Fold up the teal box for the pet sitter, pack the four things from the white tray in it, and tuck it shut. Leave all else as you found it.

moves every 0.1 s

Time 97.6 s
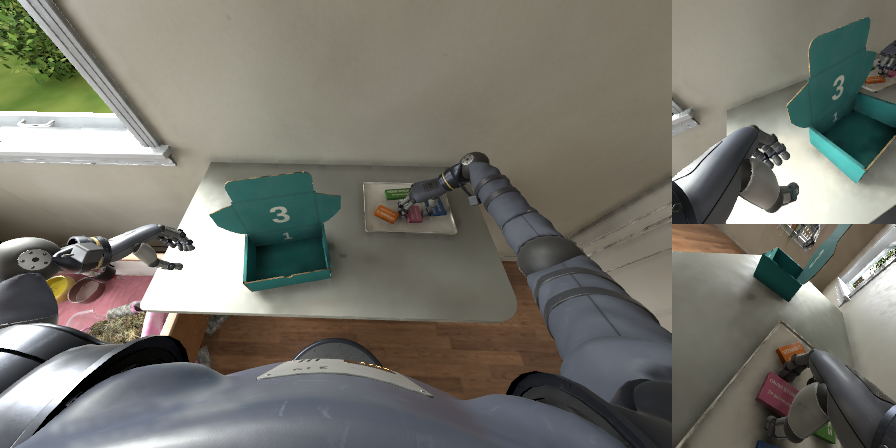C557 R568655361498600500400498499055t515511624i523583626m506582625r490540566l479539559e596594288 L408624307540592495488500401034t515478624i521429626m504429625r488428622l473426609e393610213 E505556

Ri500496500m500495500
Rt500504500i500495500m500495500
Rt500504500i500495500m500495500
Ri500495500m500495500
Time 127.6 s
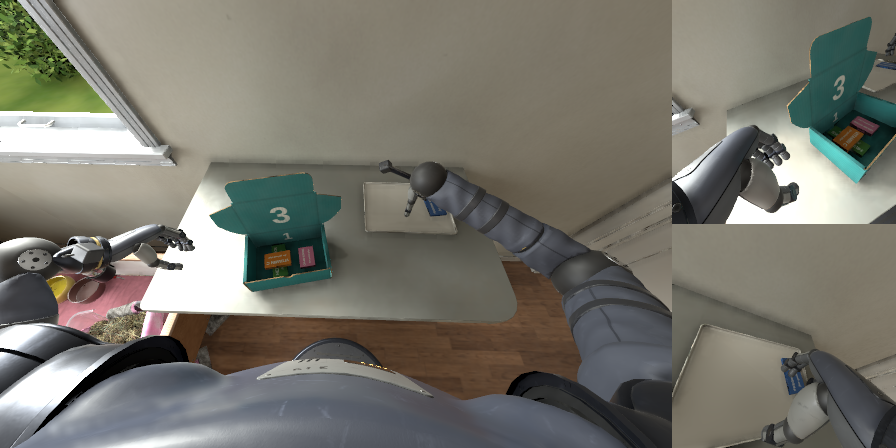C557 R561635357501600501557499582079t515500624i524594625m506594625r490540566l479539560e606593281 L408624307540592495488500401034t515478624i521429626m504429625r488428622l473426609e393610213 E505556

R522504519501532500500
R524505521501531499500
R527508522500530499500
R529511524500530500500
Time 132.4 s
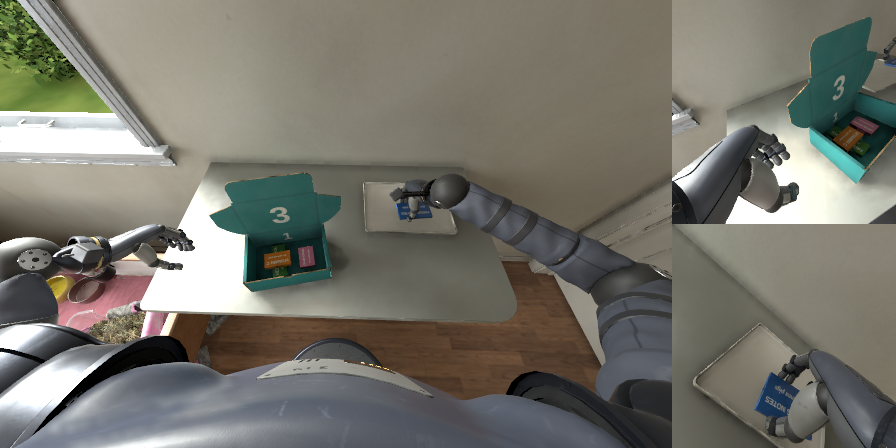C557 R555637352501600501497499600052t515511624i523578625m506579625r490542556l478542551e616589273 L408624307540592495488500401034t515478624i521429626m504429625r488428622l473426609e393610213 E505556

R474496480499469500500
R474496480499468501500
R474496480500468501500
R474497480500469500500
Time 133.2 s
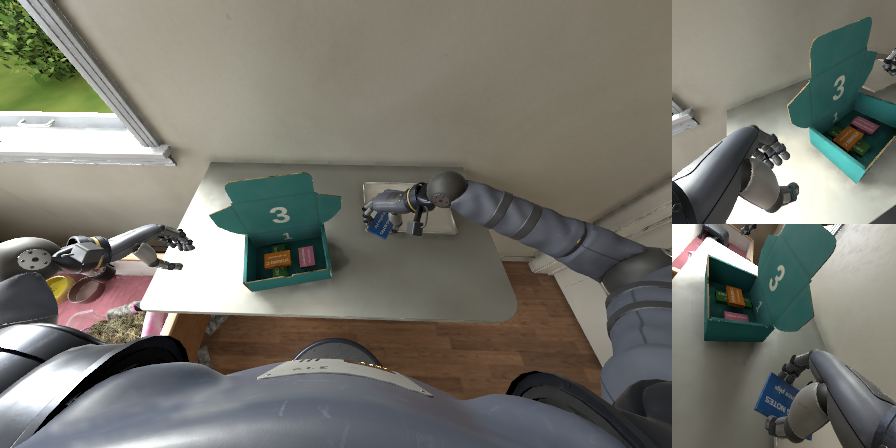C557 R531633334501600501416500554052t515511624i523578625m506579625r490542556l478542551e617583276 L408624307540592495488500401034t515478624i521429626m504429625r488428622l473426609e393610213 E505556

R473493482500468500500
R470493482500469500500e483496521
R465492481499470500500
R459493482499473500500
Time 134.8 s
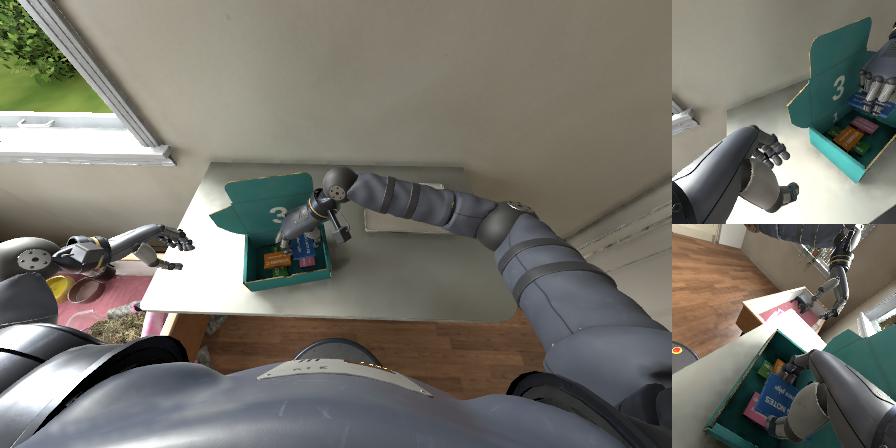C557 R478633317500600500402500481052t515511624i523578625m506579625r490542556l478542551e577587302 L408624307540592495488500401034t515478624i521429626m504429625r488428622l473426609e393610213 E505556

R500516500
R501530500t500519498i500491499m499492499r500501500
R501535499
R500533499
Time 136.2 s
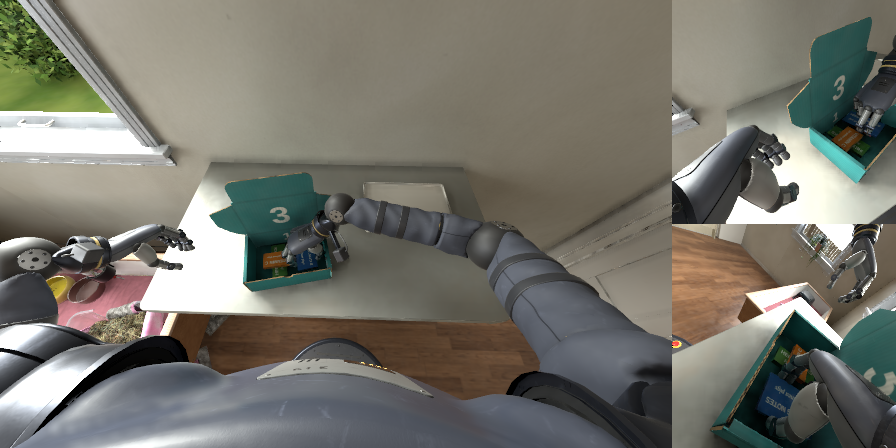C557 R478652317500600500402500481053t514510624i524578625m506579626r490543556l478542551e575596297 L408624307540592495488500401034t515478624i521429626m504429625r488428622l473426609e393610213 E505556

Rt500498500i500503500m500502500
Rt500497500i500504500m500504500
Rt500496500i500505500m500505500
Rt501499500i500505500r500500503l500500503
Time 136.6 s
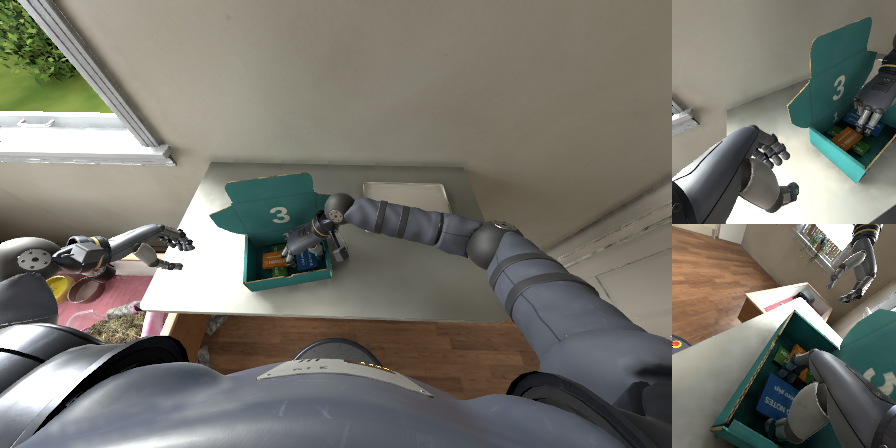C557 R478652317500600500402500481061t514507624i524583626m506583626r490543556l478542551e575596297 L408624307540592495488500401034t515478624i521429626m504429625r488428622l473426609e393610213 E505556

Rr500498506l501498505
Rt501502500r500499504l501497506
Rr500498505l500499503
R500496500r500498503l500500502
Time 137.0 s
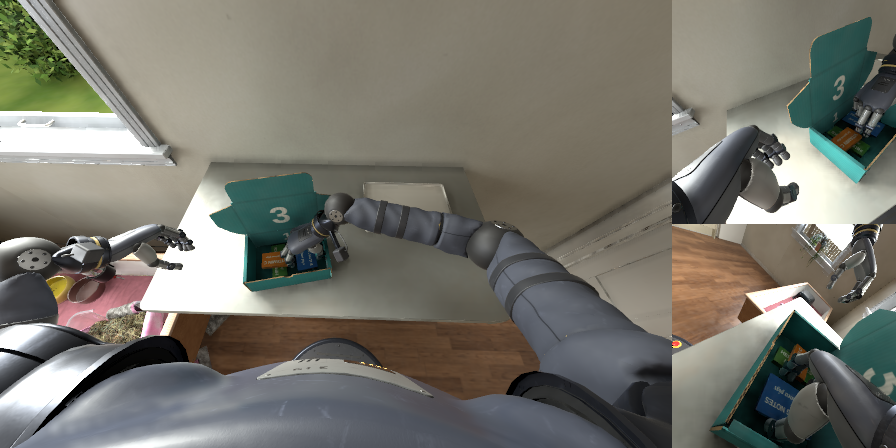C557 R478652317500600500402500481063t515507624i524586626m506585626r490541562l478540557e575596297 L408624307540592495488500401034t515478624i521429626m504429625r488428622l473426609e393610213 E505556

R500483499r500498503l500500502
R499470498r500500502
R498460497r500500502
R498456497l501500501e502478511
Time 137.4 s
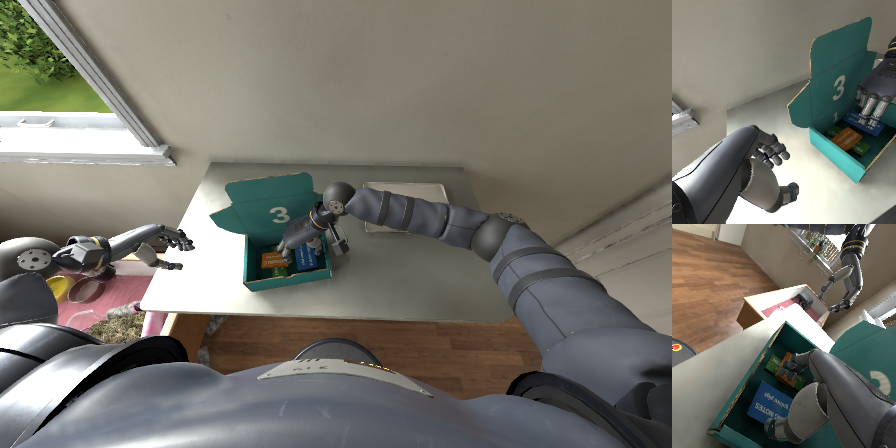C557 R477642316500600500402500481063t515508624i524586626m506585626r490540565l478540558e576591300 L408624307540592495488500401034t515478624i521429626m504429625r488428622l473426609e393610213 E505556

R498459497r500500501e501478511
R498467497
R499481498l500499501
hold
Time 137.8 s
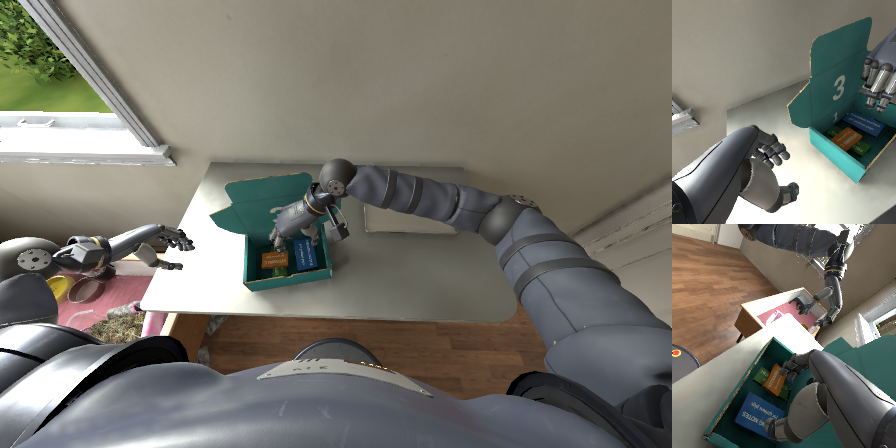C557 R477626315500600500402500481063t515508624i524586626m506585626r490540566l479540559e576584303 L408624307540591495488500401034t515478624i521429626m504429625r488428622l473426609e393610213 E505556

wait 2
Rt500499500i500501500
Rt500495501i499507501m500504500r500500503l501500501
Rt500488501i498510501m499511501r499503528l501498516
Rt500483499i497516499m498517500r497531552l499512539
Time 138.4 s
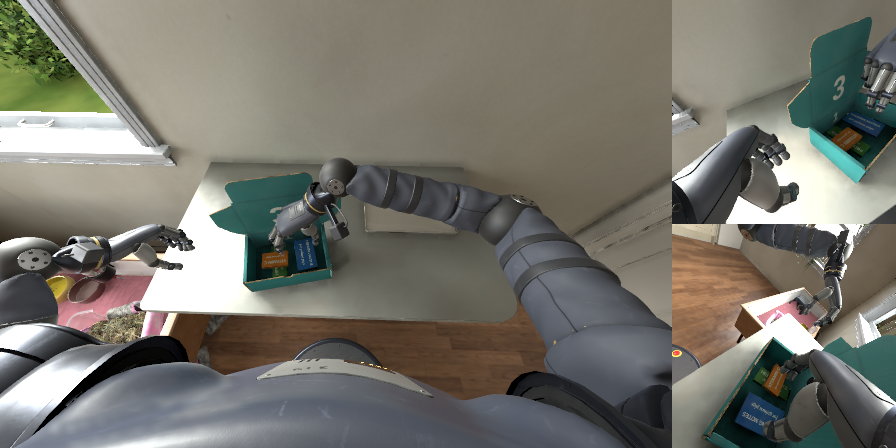C557 R477626315500600500402500481074t515502625i523593626m506590626r490538574l479537564e576584303 L408624307540592495488500401034t515478624i521429626m504429625r488428622l473426609e393610213 E505556

Rt500486498i498510499m498516500r498562549l494544546
Ri499508498m499511499r499562526l493563526
Rm500505499r500532505l493552503
Rr500514498l498527493
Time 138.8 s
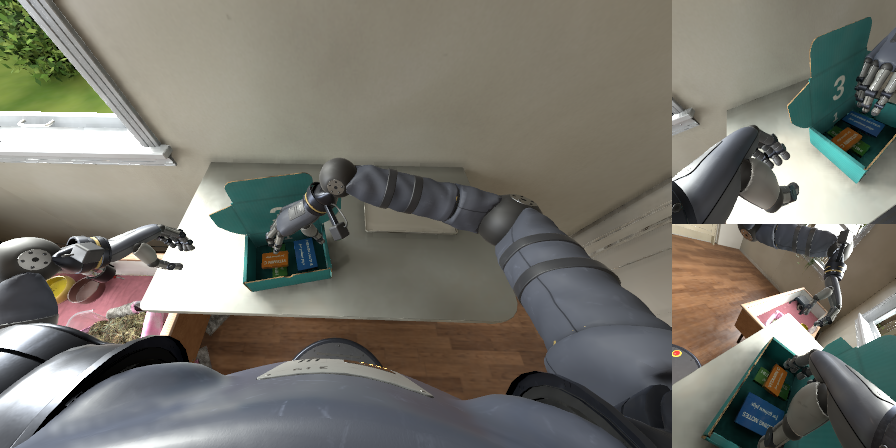C557 R477626315500600500402500481096t515488623i521605625m504606626r488601623l472595607e576584303 L408624307540592495488500401034t515478624i521429626m504429625r488428622l473426609e393610213 E505556

hold
Rl501504498 B496500506
B484500520
R499499498r500501500 B469499538
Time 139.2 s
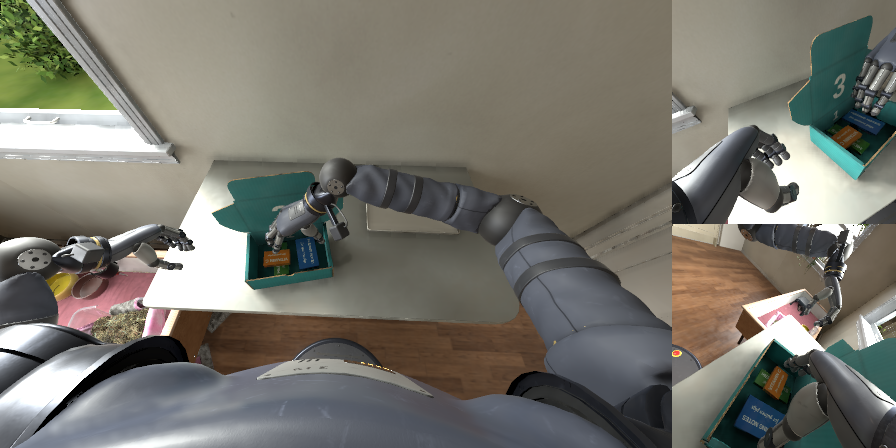C557 R476626314500600499402500481096t515488623i521605624m504607625r488606622l472605602e576584301 L408624306540592494488499401034t515478624i521429626m504429625r488428622l473426609e392610211 E505556

L498498494 B458498552
R497497492 L497498492 B452497559
B452498558
B459498549
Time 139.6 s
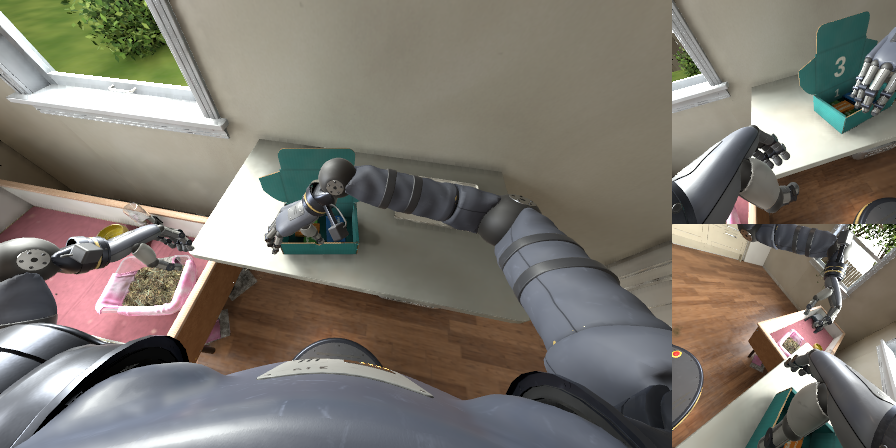C557 R477626315500600500402500481096t515488623i521605624m504607625r487607622l472605602e577584304 L408624307540591495488500401034t515478624i521429626m504429625r488428622l473426609e394610214 E505556

R503501504 B471499536
B485500518
R502502505 L502501505
hold
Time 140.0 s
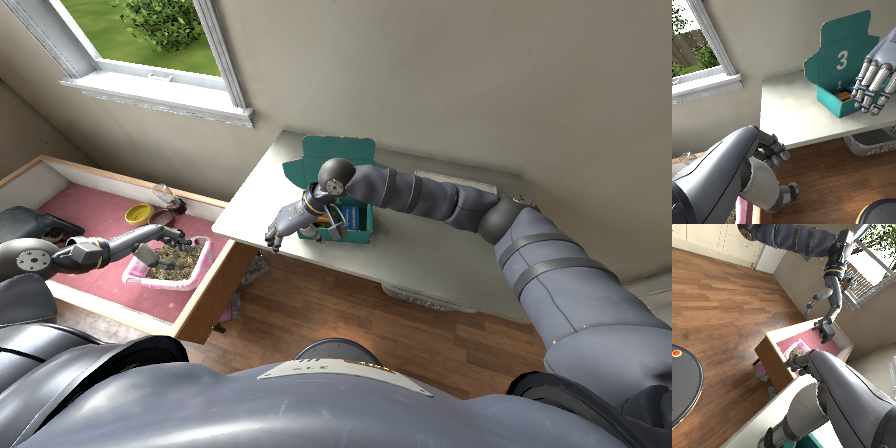C557 R477626316500600500402500481096t515488623i521605624m504607625r487607622l472605602e576584304 L408624307540591495488500401034t515478624i521429626m504429625r488428622l473426609e393610213 E505556

hold
hold
hold
hold
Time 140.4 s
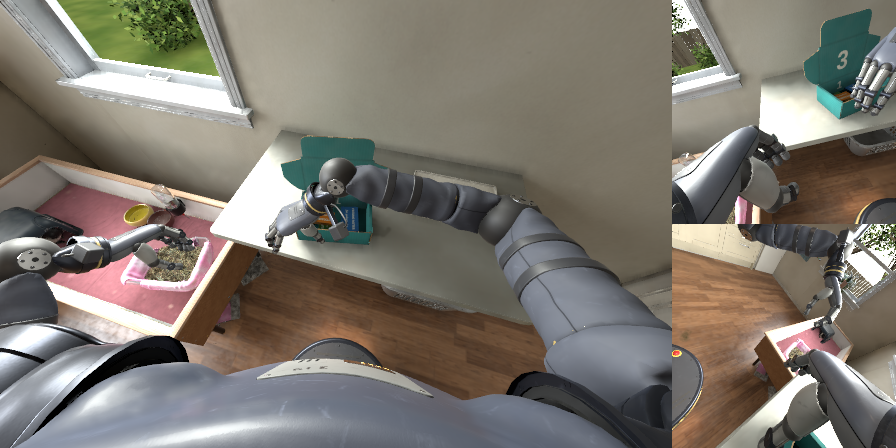C557 R476626315500600500402500481096t515488623i521605624m504607625r487607622l472605602e576584303 L408624307540592495488500401034t515478624i521429626m504429625r488428622l473426609e393610213 E505556

hold
hold
hold
R510488501500510502500t500504501i500499500m500498500r500498500l500499501 L508497511500500498500
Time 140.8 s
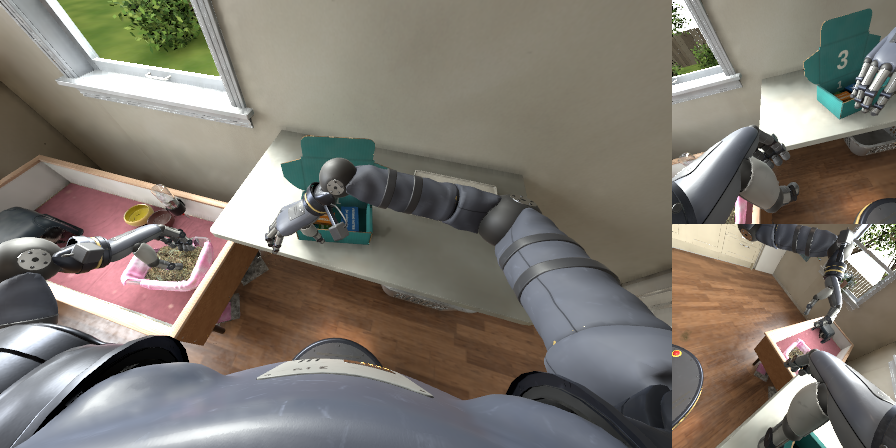C557 R476626315500600500402500481096t515488623i521605624m504607625r487607622l472605602e576584303 L408624307540592495488500401034t515478624i521429626m504429625r488428622l473426609e393610212 E505556

R520476504499521503500t500514501i500490501m500490500r500490500l500492504 L517493523500500496500
R527470508499526504500t500516501i500487501m500488500r500488500l500491505 L524491532499499495500
R529469509499529505500t500513500i500487500m500488500r500489500 L527491537499499494500
R528468509498530505500t500512500i500489500m500488500r500488500l500494503 L527490539500499494500
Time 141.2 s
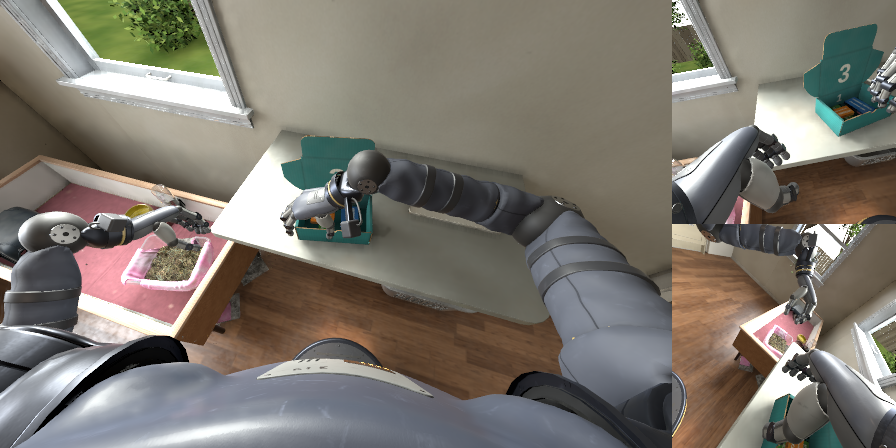C557 R487614318494600500402494519074t515504624i521592625m504595625r488595622l472597606e590581299 L418620320547588494488499401034t515478624i521429626m504429625r488428622l473426609e388611226 E505556

R527467509498530504500t500513500i500488500m500488500r500488500l500491503 L526490538500499494500
R526467511498530504500t500507500i500488500m500488500r500488500l500489502 L526491538500499493500
R526468513499530504500t500504500i500495500m500489500r500489500l500489501 L527491538500499493500e505505542
R526469516499530504500t500503500i500495500m500495500r500495500l500495500 L527490538500499494500e509505542
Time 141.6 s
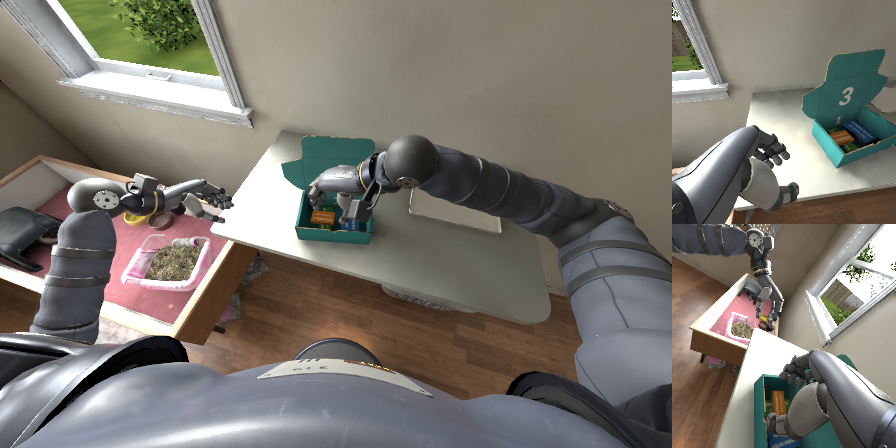C557 R499599323487599503421488560050t515514624i521579625m504580625r488580622l472584609e601576295 L430616337555583493489500401034t515478624i521429626m504429625r488428622l473426609e388612245 E505556

R525470518498531505500m500496500r500496500l500495500 L527490539500499494500
R522472522498531505500t500498500i500499500m499500500 L527491539500498493500
R520473527498530504500t500503500i500498500m500497500 L527491538500498493500
R516477535499528504500t500502500i500499500m500499500 L526491539500499493500
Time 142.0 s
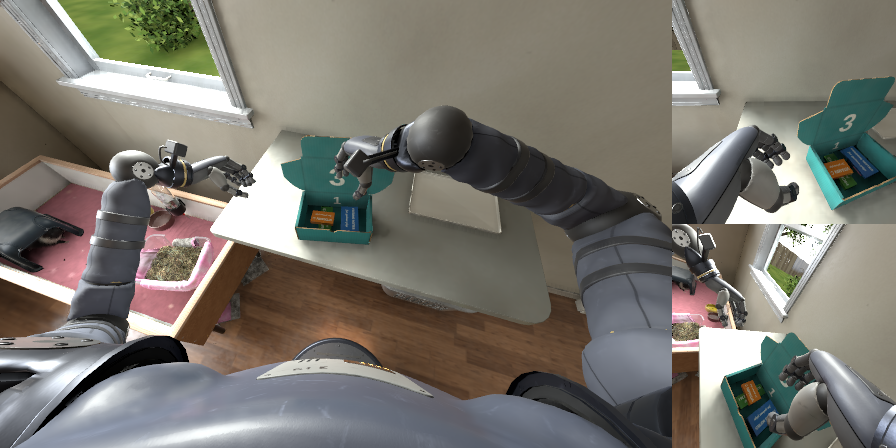C557 R509587333482598507458486590046t515515624i521577625m504577625r488577622l472579609e603571295 L442612353563577494491500400034t515478624i521429626m504429625r488428622l473426609e393613263 E505556

R511481542499526504500t501506500i500496500 L526492539500499493500
R506488548499523503500t500501500i500501500e482489514 L526495540500499493500
R502493550499519502500t500499500i500501500e481490514 L525500538500499492500
R500498550500516502500 L528510528500499494500
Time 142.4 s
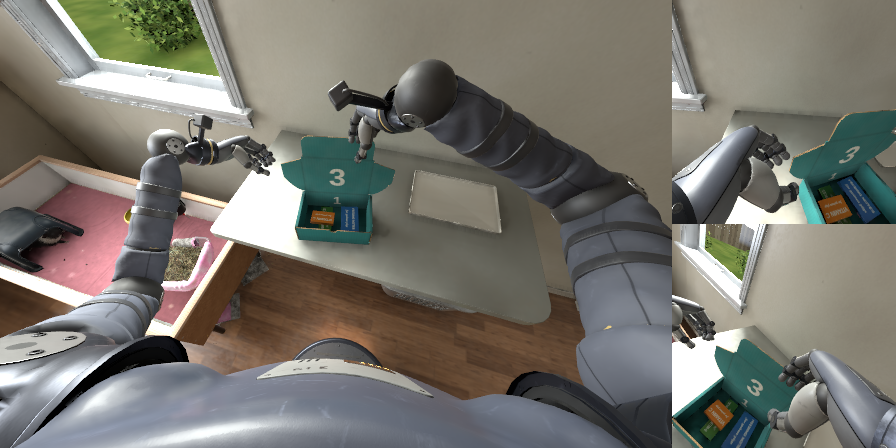C557 R512581351481597512489486598041t515519624i521575625m504576625r488577622l472579609e596567301 L453609369570571494491500400034t515478624i521429626m504429625r488428622l473426609e404612279 E505556

R500501548500513502500 L531520516500499496500
R501504539500509501500 L527521506
R501505527501505500500 L520517500
R501504514 L511509499
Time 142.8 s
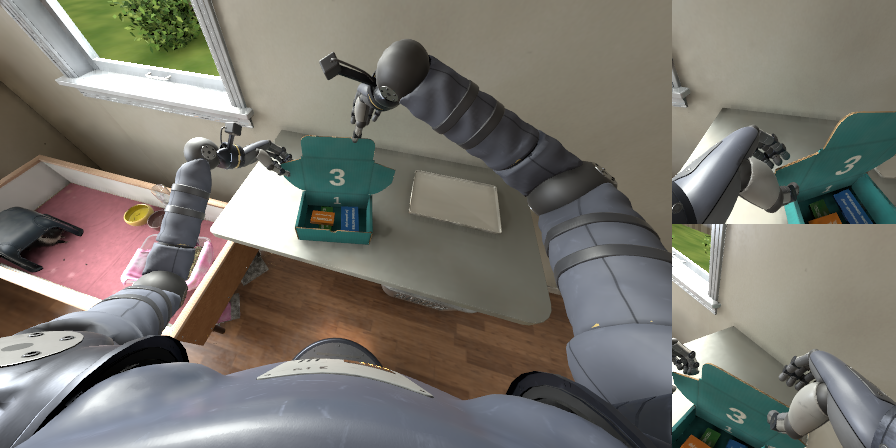C557 R512582371481597514507487599043t515517624i521576625m504576625r488577622l472579609e588566304 L466617375574567494492500400034t515478624i521429626m504429625r488428622l473426609e412616281 E505556

R500502504 L503503499
hold
hold
hold
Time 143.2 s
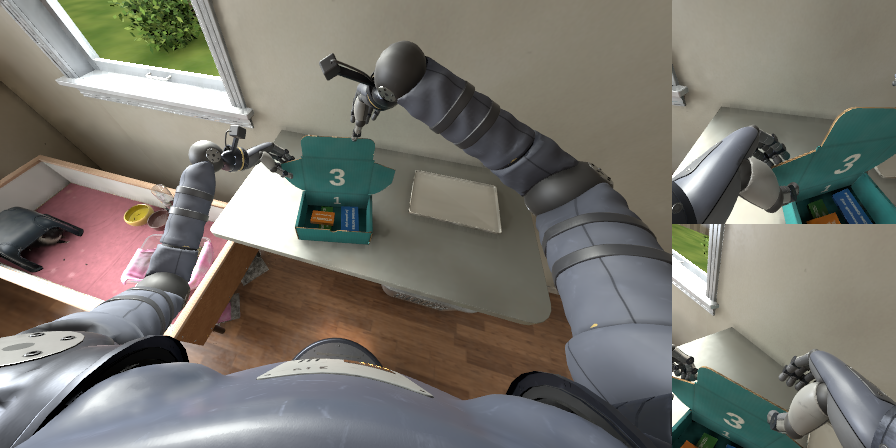C557 R513582372481597515507486599043t515517624i521576625m504576625r488577622l472579609e588567305 L467618375574567494492500400034t515478624i521429626m504429625r488428622l473426609e412616281 E505556

R500500500e495510500
Re489522499
Re484528498
Re482529497
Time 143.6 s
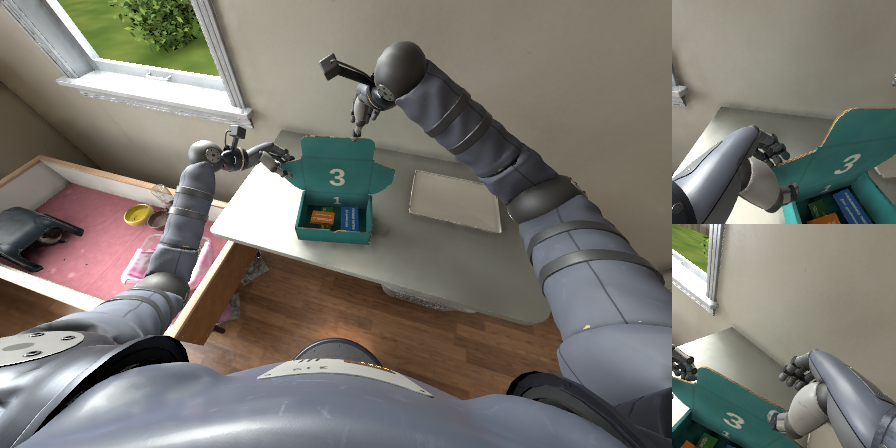C557 R513582372481597515507486599043t515517624i521576625m504576625r488577622l472579609e584575304 L467618375574567494492500400034t515478624i521429626m504429625r488428622l473426609e412616281 E505556

Re481527497
Re484520497
hold
hold
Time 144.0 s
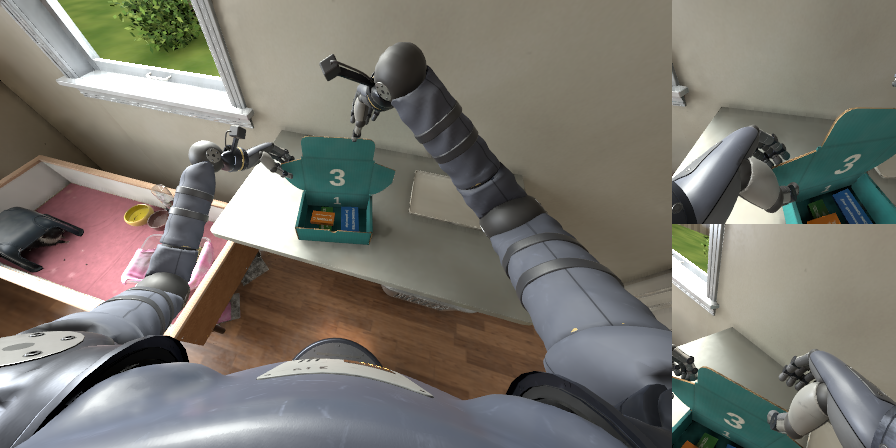C557 R513582372481597515507486599043t515517624i521576625m504576625r488577622l472579609e578583303 L467618375574567494492500400034t515478624i521429626m504429625r488428622l473426609e412616281 E505556

hold
hold
R500501500t500504500i500496500m500496500r500495500l500496500 Lt500496500i500506500m500504500r500505500l500504500
R500503500t500505500i500495500m500495500l500495500 Lt500495500i500507500m500505500r500506500l500505500
R500505499t500505500i500495500m500495500r500495500l500495500 Li500507500m500505500r500506500
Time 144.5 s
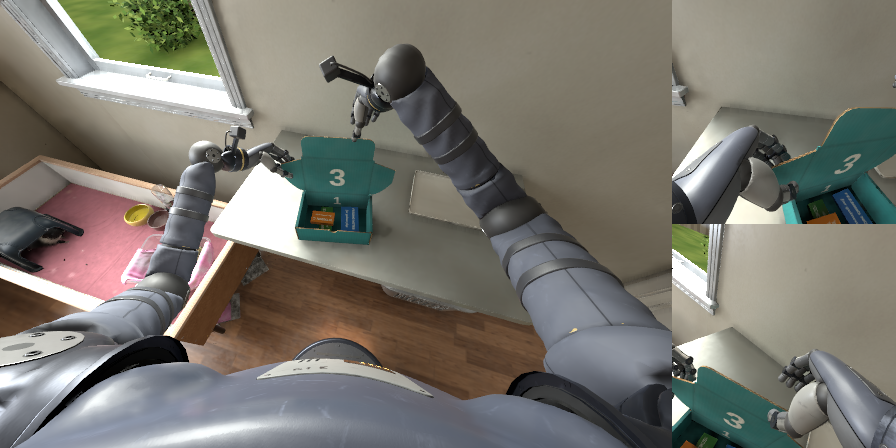C557 R513583372481597515507486599037t515520624i521573625m504573625r488573622l472576609e578583303 L467619375574567494492500400027t515475624i521433626m504432625r488432622l473429609e412616281 E505556

R500505499t500505500i500495500m500495500r500495500l500495500 Lt500496500i500507500m500505500r500506500l500505500
R500506500t500504500i500495500m500495500r500495500l500495500 Lt500496500i500507500m500505500r500506500l500505500
R500508500500501501500t500504500i500495500m500495500r500495500l501495500 Lt500496500i500507499m500505500r500506500l500505500
R500509499t500505500i500495500m500495500r500495500l501495500 L500500501t500496500i500507499m500505500r500506500l500505500
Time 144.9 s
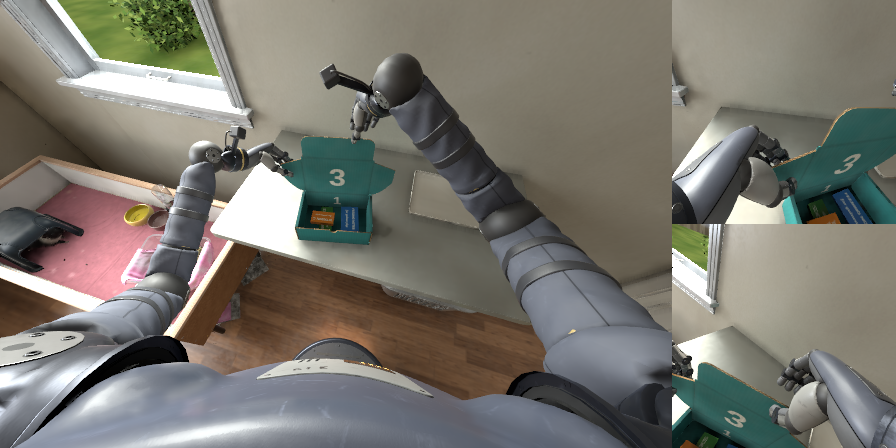C557 R512586372480597515508486599026t515525625i521567625m504567625r488567622l472570609e578585302 L467618375574567494492500400015t515470624i521442626m504438625r488439622l473435609e412616281 E505556

R499510499t500505500i500495500m500495500r500495500l500495500 Lt500496500i500506500m500505500r500506500l500505500
R499509500t500505500i500494500m500495500r500495500l500495500 L500500500500501500500t500496500i500505500m500506500r500506499l500505500
R500508500t500505500i500494500m500495500r500494500l500495500 Lt500495500i500504500m500506500r500506499l500506500
R500507499t500505500i500494500m500495500r500494500l500494500 L499499500t500495500m500506500l500506500
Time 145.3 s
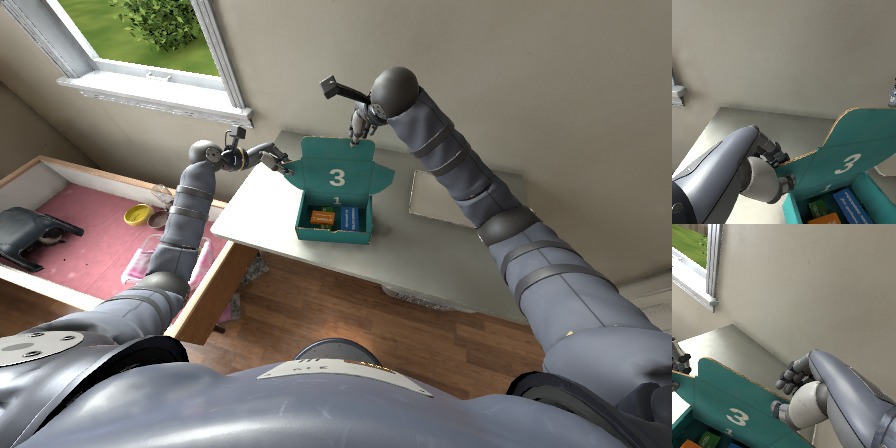C557 R512590372480597515508486599014t515531625i521560626m504561625r488561622l472563609e578588301 L466619375574567493491500400004t515465624i521448626m504445626r488447621l473441609e412616281 E505556

R500506499t500505500i500494500m500495500r500494500l500495500 Lt500495500l500506500
R500505499t500505500i500494500m500495500r500494500l500494500 Lt500497499i500503499m500501499r500505500l500508500
R500503500t500505500i500494500m500495500r500494500l500494500 L500500500t500493497i500506498m501501498
R500502500t500505500m500495500l500495500 Lt501488496i500508497m501502498r500502499
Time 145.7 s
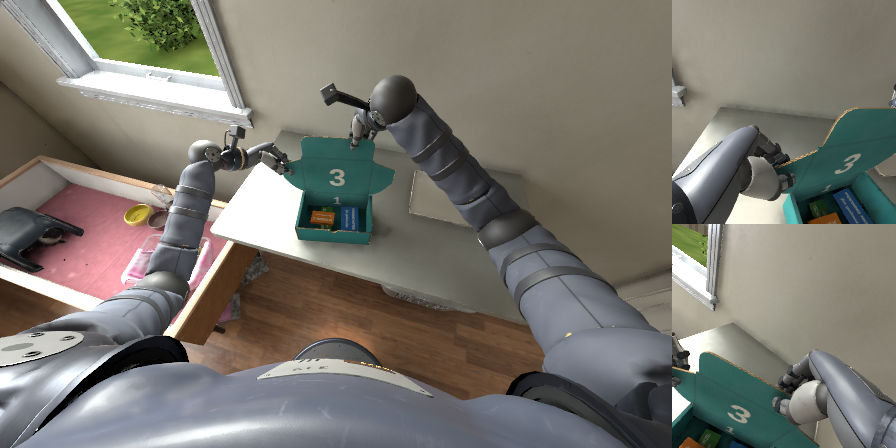C557 R512592372480597515508486599002t515537625i521554626m504554625r488553622l472556609e578589300 L466618375574567493491500400000t515464625i521449626m504448625r487451622l472450610e412616281 E505556

Rt500502500m500498500r500497500l500496500 Lt501487495r501502499
Rt500506498i500496498m500500499r500498499l500495500 Lt501486495i499508497m500502499
R500500499501501499500t501511496i499493497m500499498r500497499 Lr501502499
R500501496506501499500t501514494i499493496m500498498l501498499 Lt501487496
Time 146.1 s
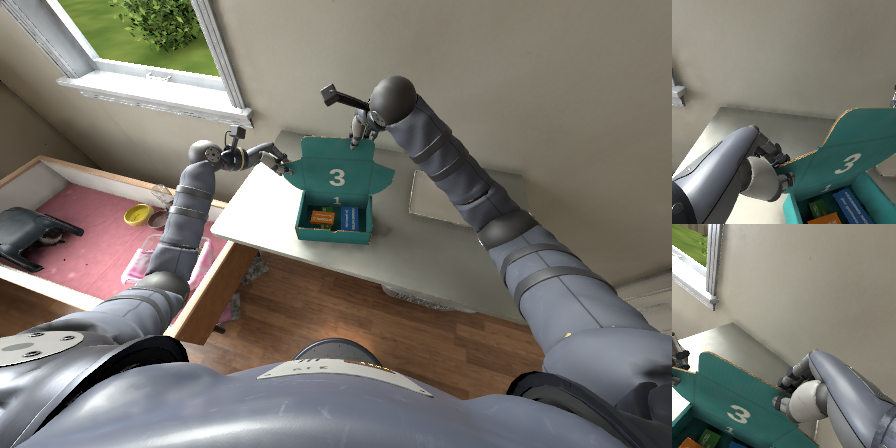C557 R512592371481597516509485599000t515537625i521552626m504553625r487551622l471552610e578589300 L466619375574567493491500400000t515463624i521449626m504449624r488450622l473452610e412616281 E505556

R499501491513500499500t501514495i499493497l502498499
R499502488517500499500r501497499
R499504486519500499500
R499506486519500499500t501512496
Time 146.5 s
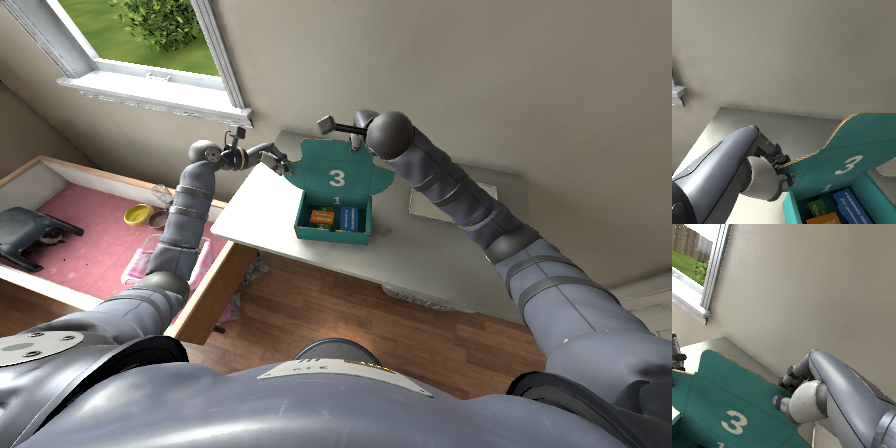C557 R512593368483591538508462592000t516539624i521552626m504552624r488551622l472552610e583595295 L466619375574567493491500400000t515463624i521450625m504449624r488449622l473452610e412616281 E505556

R499508486519501499500l501498499
R499511487519501499500e511518481
R499514488518501498500
R500517490518500498500 Li499506498
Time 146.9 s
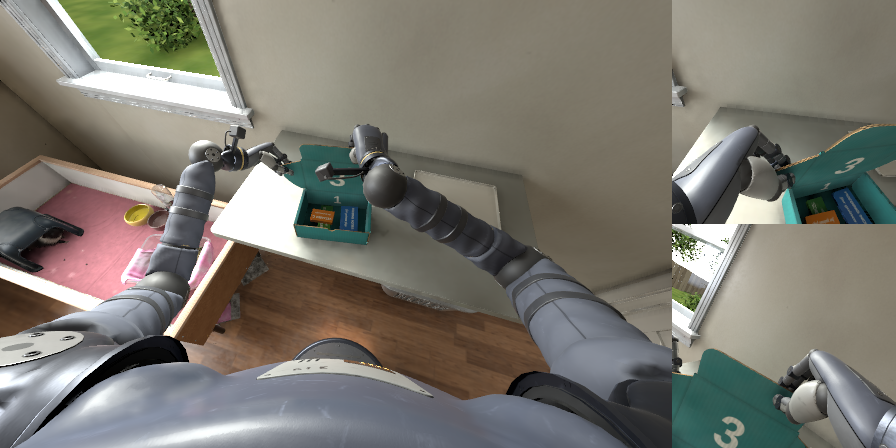C557 R511593363484578561507440579000t516539624i521553626m504552624r488551622l472552610e588603287 L466618375574567493491500400000t515464625i521450625m504449624r488449622l473452610e412616281 E505556

R500520492518500499500
R500522493518501499500t499509497i499489496m500497499
R500525495518501498500t500509497i499490497m500497499l500498499e503518477
R501527498518501498500e502515479
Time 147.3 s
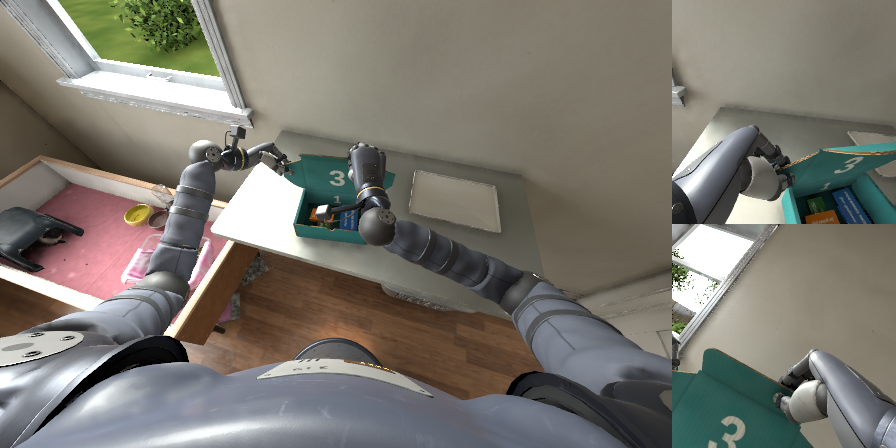C557 R511597359486558581505419559000t517541623i521554626m504554625r487552623l472553610e591610277 L466618375574567494491500400000t515463624i521450626m504448624r488449622l473452610e412616282 E505556

R501526500518501499500e500513482
R501524501518501499500e497511487
R500522501518501499500t500512496i500492497l501499500e495509492
R500520503518500499500
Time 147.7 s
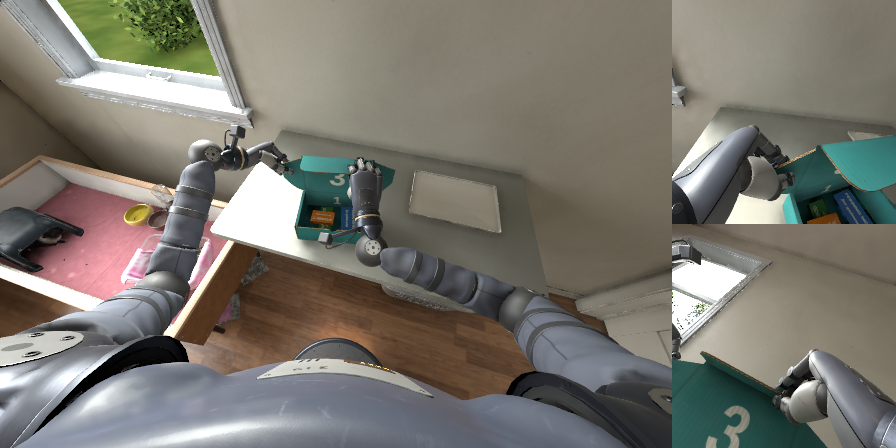C557 R511604358488533594503406534000t516539624i521553626m504554625r487554623l472552609e590615271 L466618375574567494491500400000t515463624i521449626m504449624r488450621l473452610e412616281 E505556

R500518504517500499500
R500513504511500499500
hold
Rt502513495i499494498m500497499
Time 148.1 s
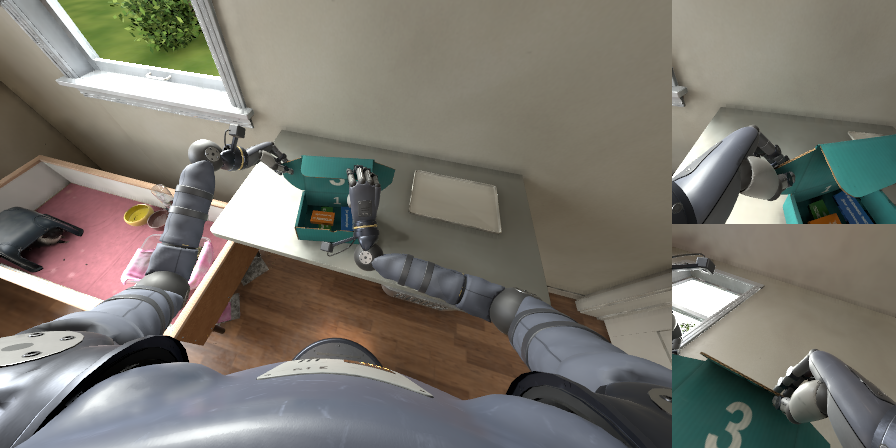C557 R511609359488513599500401513000t516538624i521553626m504554625r487554623l473551609e588616271 L466618375574567494491500400000t515462624i521449626m504449624r488451621l473452610e412616281 E505556

hold
hold
R500499502494500501500t501510497i500495498m501498499r501495498 Lt502488496i500509497r500501500
R500494501489500502500t500503499i500498499m500499499r500498499
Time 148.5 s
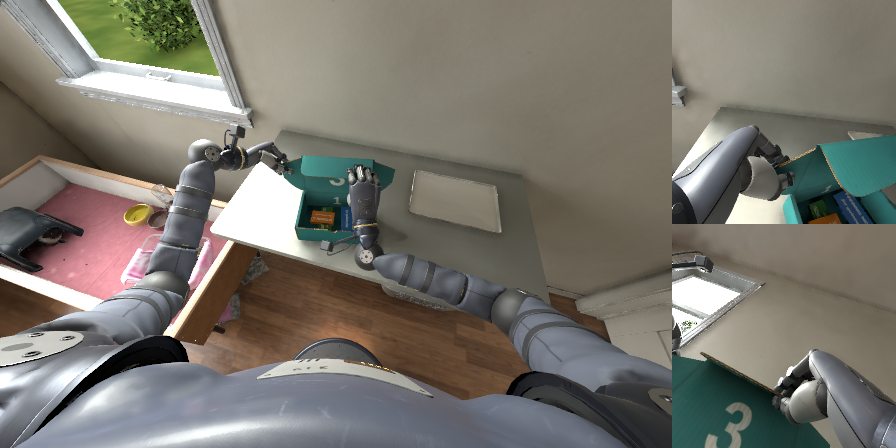C557 R511608359488517598501402518000t516538624i521553626m504554625r487554623l473551609e588616271 L466618375574567494491500400000t516463624i521449626m504449624r488451621l473452610e412616281 E505556

R500490500487500502500t500499500i500501500m500501500r500501500l500501500
R500487500487500501500t500498500i500502500m500502500r500502500l500503500
R500485500487500501500t500497500i500504500m500504500r500504500l500504500
R501482498486500502500t500496500i500504500m500505500r500505500l500505500
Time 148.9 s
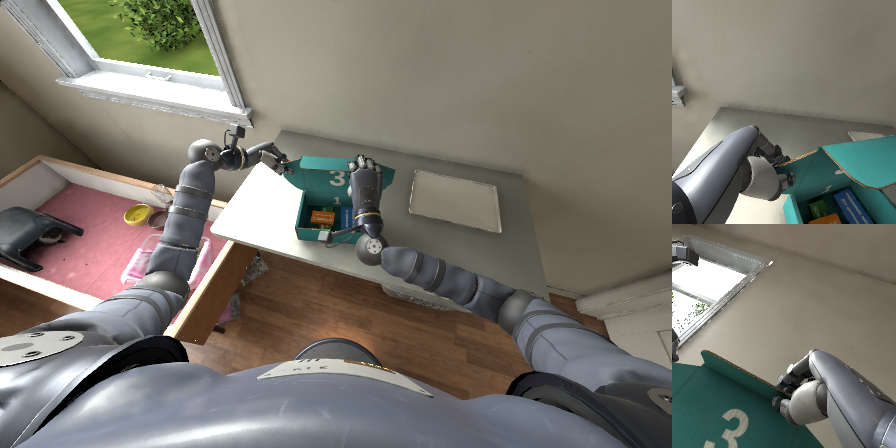C557 R511602358488536593503407537006t516535624i521556626m504557625r487557623l473555609e590615270 L466618375574567493491500400000t516463625i522450626m504449624r488450622l473452610e412616281 E505556

R504477493483500503500t500489500i500513499m500511500r501513499l500512500e506491507
R509474488479499505500t500488500i500516499m500513500r500516499l500519500e511487509
R520478489476496508500i500512499r500511499l500514500e522482506
R532484493475494511500i500505500l500508500e535475502 Li499507497r500503499
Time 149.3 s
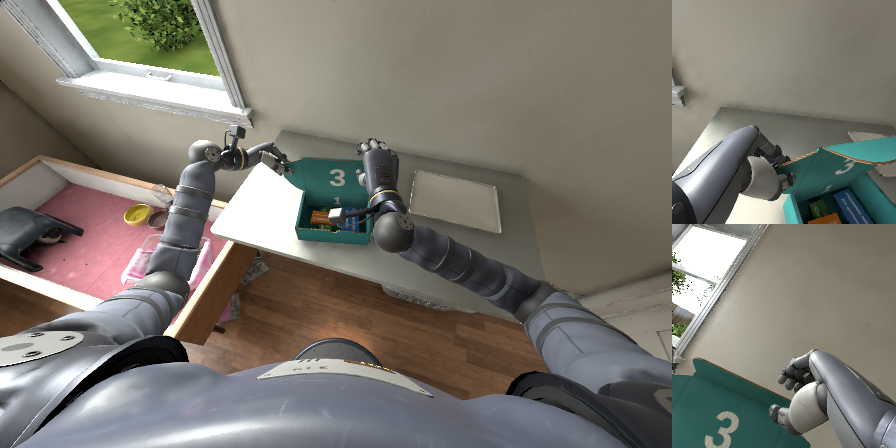C557 R517594353479562576509424565031t515524624i521571625m504570625r487572622l473572609e596610273 L467618375574567493491500400000t516463625i522450626m504449624r488450622l473452610e413616281 E505556

R542492500475493513500r500500499e546468494
R548499505476492515500e551463484
R548505510476492517500e549461478
R546510514476492518500e540462479
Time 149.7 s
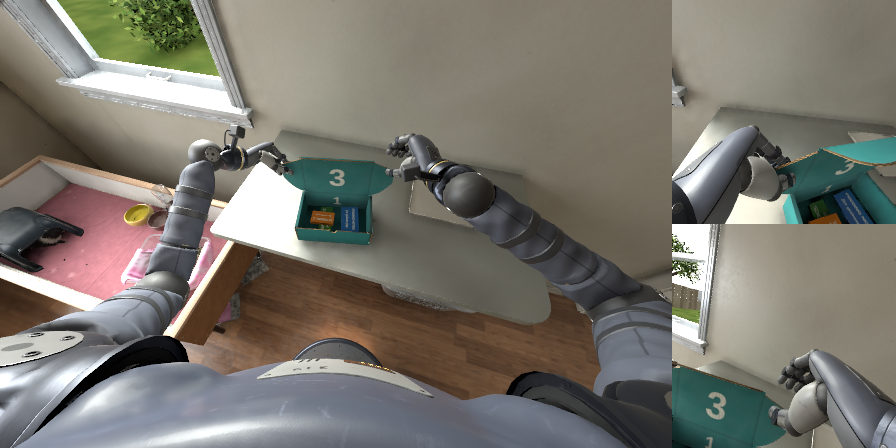C557 R537595355456577546514455588033t515523624i521571625m504571625r487572621l473573610e616595267 L466618375574567493491500400000t516464625i522451625m504450624r487451622l473452610e412616281 E505556

R538515518477493518500e528468486 L500500500
R530520521479493517500
R520523523481494516500
R512523522483495514500 Li499505498m500501500r501503499
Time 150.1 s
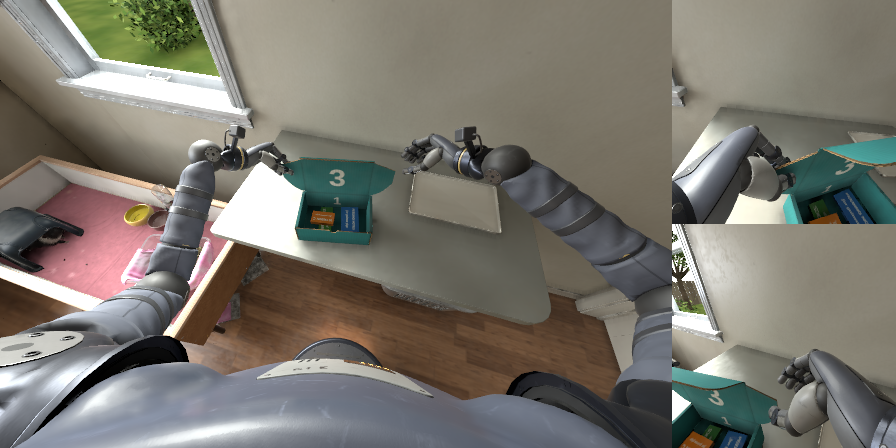C557 R547602362435573521513484598033t515523624i521571625m504571625r487572621l473573610e624584265 L466618375574567493491500400000t516464625i522451625m504450624r487451622l473452610e412616281 E505556

R504520518487496511500
R500516513491497507500
R499509507495498504500
hold
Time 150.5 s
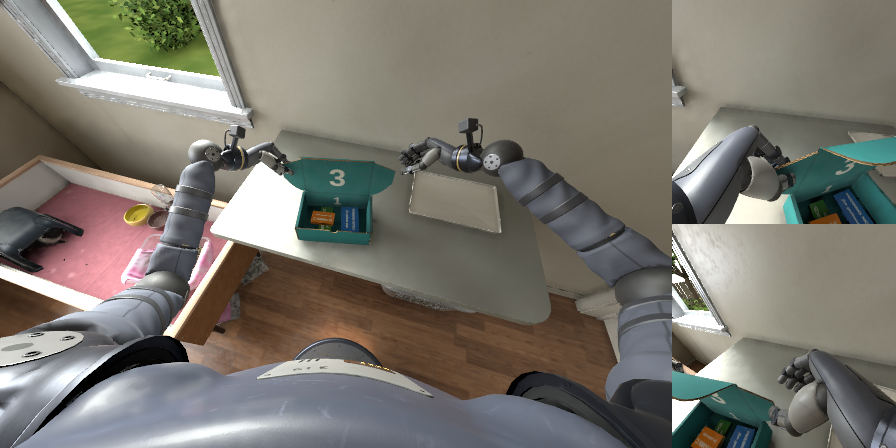C557 R548608368426567507509500600033t515523624i521571625m504571625r487572621l473573610e620585270 L466618375574567493491500400000t516464625i521451625m504450624r488451622l473452610e412616281 E505556

hold
hold
hold
R492508500t500505500i500495500m500495500r500495500l500496500
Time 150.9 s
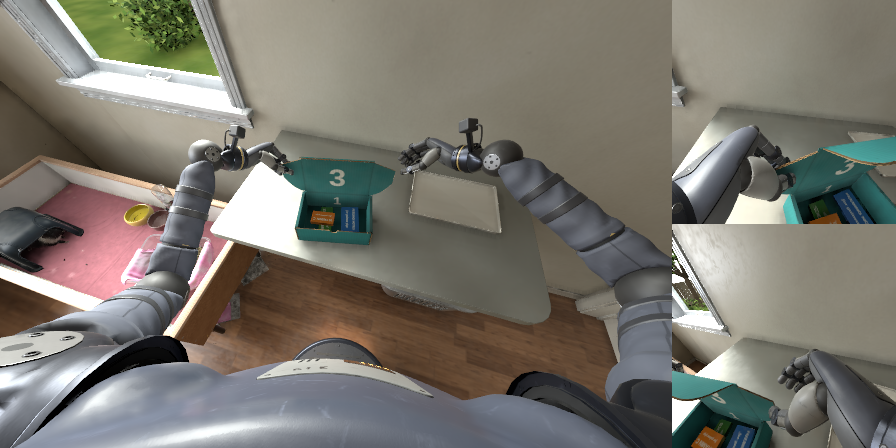C557 R548609368426567507509500600033t515523624i521571625m504571625r487572621l473573610e620585270 L466618375574567493491500400000t516464625i521451625m504450624r488451622l473452610e412616281 E505556

R484515500
R481517501t500505500i500495500m500495500r500495500l500496500
R481516501t500504500i500495500m500495500r500495500l500495500
R484514500t499504500i500495500m500495500r500495500l500495500
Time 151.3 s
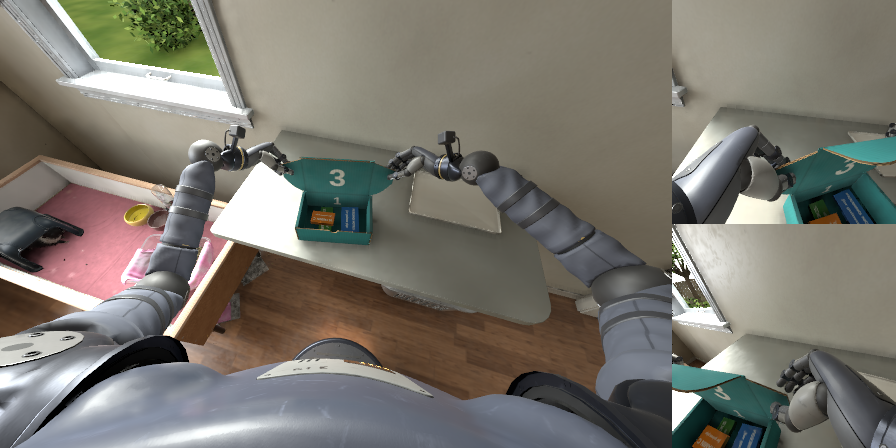C557 R540616368426567507509500600020t516529624i521564625m504564625r487565622l473567610e617589272 L466618375574567493491500400000t516464625i521451625m504450624r488451622l473452610e412616281 E505556

R488511500t499504500i500495500m500495500r500495500l500495500
R494506500t500504500i500495500m500495500r500495500l500494500
Rt500504500i500495500m500495500r500495500l500494500
Rt500504500i500495500m500495500r500495500l500494500
